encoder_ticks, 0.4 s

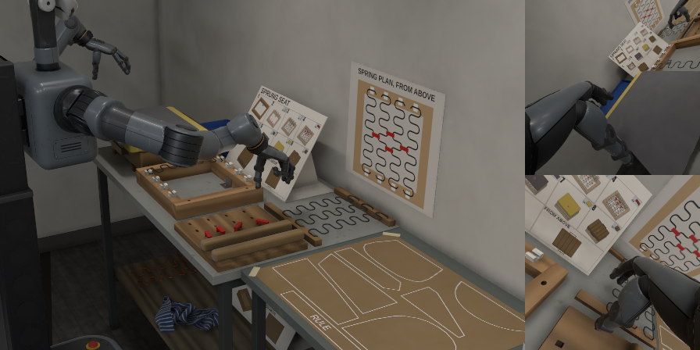R joints 42 79 -58 114 43 -54 65, 604 -292 93, 1 0 -100, 100 -7 1, 79, tips 17 -1 123, 28 94 125, 6 94 125, -13 40 66. L joints -5 54 48 117 88 -95 -22, 430 489 277, 16 -7 -98, -86 49 -18, 96, tips 17 13 122, 29 -106 123, 6 -107 125, -18 -107 121. Torso joints 644. Base. Camera -581 -1996 960, 52 77 -38, 83 -56 1
2524,2945,1388,3350,2539,1434,2787,79,17,-1,123,28,94,125,6,94,125,-13,40,66,1993,2666,2591,3376,3054,963,1801,96,17,13,122,29,-106,123,6,-107,125,-18,-107,121,644,0,0,2048

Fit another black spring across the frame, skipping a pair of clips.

2591,2824,1369,3084,2624,1502,2617,79,17,-1,124,28,94,125,6,95,125,-13,41,66,1993,2666,2591,3376,3054,963,1801,96,17,13,122,29,-106,123,6,-107,125,-18,-107,121,644,0,0,2048
